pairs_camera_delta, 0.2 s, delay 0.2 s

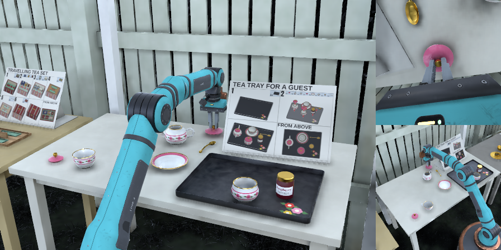R 117 1 1845, 4 93 36, -93 -10 36, 15. Camera 720, -4 -93 -36

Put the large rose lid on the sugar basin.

position x=-6 y=-102 z=-48 rotation rx=+0.1 ry=+0.0 rz=+0.0 grip=-6
